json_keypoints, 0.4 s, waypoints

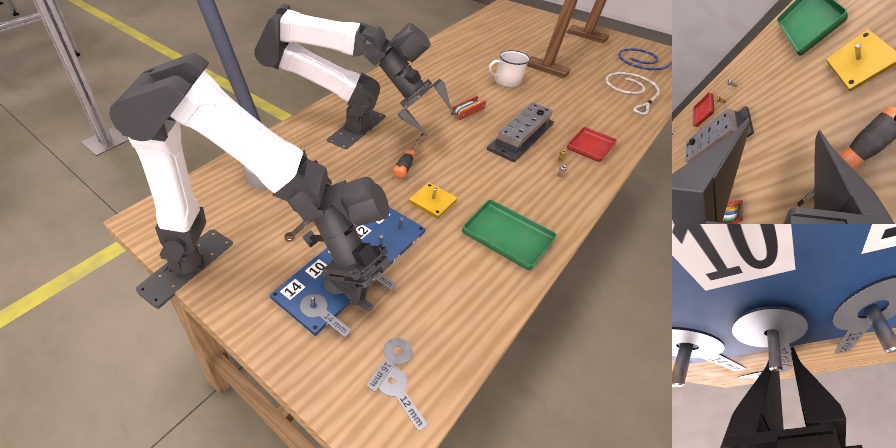R 385 -169 21, 59 -6 -81, 10 99 0, 17. L 287 298 114, 80 0 -60, -48 -60 -64, 75. Camera 631 -569 706, -41 55 -72, 80 60 0
{"right": {"points": [314.4, -161.7, 117.6, 383.1, -187.4, 20.9, 386.9, -150.8, 20.9]}, "left": {"points": [191.3, 297.5, 186.2, 264.6, 269.1, 83.8, 310.0, 326.4, 144.5]}}

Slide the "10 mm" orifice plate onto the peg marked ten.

{"right": {"points": [314.8, -161.2, 114.8, 385.2, -181.5, 18.8, 388.0, -154.3, 19.0]}, "left": {"points": [191.3, 297.4, 186.2, 264.6, 269.0, 83.9, 310.0, 326.4, 144.5]}}
